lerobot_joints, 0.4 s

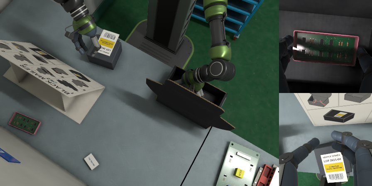R joints -8 -4 110 46 -81 92, 505 -70 984, 35 15 -93, 4 -99 -15, 22, tips 0 -20 145, 12 19 147, -12 19 146. L joints 34 -9 91 41 -91 45, 413 331 823, 34 3 -94, 0 -100 -3, 116, tips 0 67 146, 12 -66 147, -12 -66 147. Torso joints 759. Base. Camera 787 322 1812, -28 -16 -95, -52 85 1
{"right_j1.pos": -7.7, "right_j2.pos": -3.9, "right_j3.pos": 109.7, "right_j4.pos": 46.1, "right_j5.pos": -80.8, "right_j6.pos": 92.0, "right_grip.pos": 17, "right_thumb_x.pos": 0.0, "right_thumb_y.pos": -20.0, "right_thumb_z.pos": 145.3, "right_index_x.pos": 11.5, "right_index_y.pos": 18.8, "right_index_z.pos": 146.7, "right_middle_x.pos": -11.5, "right_middle_y.pos": 18.7, "right_middle_z.pos": 146.4, "left_j1.pos": 34.3, "left_j2.pos": -9.4, "left_j3.pos": 90.6, "left_j4.pos": 41.3, "left_j5.pos": -90.8, "left_j6.pos": 45.3, "left_grip.pos": 92, "left_thumb_x.pos": 0.0, "left_thumb_y.pos": 67.2, "left_thumb_z.pos": 146.2, "left_index_x.pos": 11.5, "left_index_y.pos": -66.0, "left_index_z.pos": 146.8, "left_middle_x.pos": -11.5, "left_middle_y.pos": -66.2, "left_middle_z.pos": 147.1, "t1.pos": 759.1, "forward.pos": 0.0, "left.pos": 0.0, "turn_left.pos": 0.0}

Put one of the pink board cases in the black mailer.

{"right_j1.pos": -7.7, "right_j2.pos": -3.9, "right_j3.pos": 109.7, "right_j4.pos": 46.1, "right_j5.pos": -80.8, "right_j6.pos": 92.0, "right_grip.pos": 17, "right_thumb_x.pos": 0.0, "right_thumb_y.pos": -19.6, "right_thumb_z.pos": 145.6, "right_index_x.pos": 11.5, "right_index_y.pos": 18.9, "right_index_z.pos": 146.7, "right_middle_x.pos": -11.5, "right_middle_y.pos": 18.4, "right_middle_z.pos": 146.6, "left_j1.pos": 34.3, "left_j2.pos": -9.4, "left_j3.pos": 90.6, "left_j4.pos": 41.3, "left_j5.pos": -90.9, "left_j6.pos": 45.4, "left_grip.pos": 98, "left_thumb_x.pos": 0.0, "left_thumb_y.pos": 71.4, "left_thumb_z.pos": 146.4, "left_index_x.pos": 11.5, "left_index_y.pos": -70.2, "left_index_z.pos": 146.9, "left_middle_x.pos": -11.5, "left_middle_y.pos": -70.5, "left_middle_z.pos": 147.1, "t1.pos": 759.1, "forward.pos": 0.1, "left.pos": 0.1, "turn_left.pos": 0.0}
